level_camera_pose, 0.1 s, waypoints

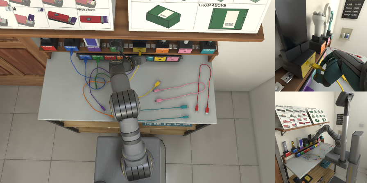R 9 1017 503, 0 79 62, 100 -1 1, 3, tips 16 27 91, 15 48 92, 5 37 53. Base. Camera 1145, 0 96 29, 100 0 0
R502754376500579562600499501003t500500500i500500500m500500500 B500500500

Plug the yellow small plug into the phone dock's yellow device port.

R502755375499579561600496506000t501507497i502492496
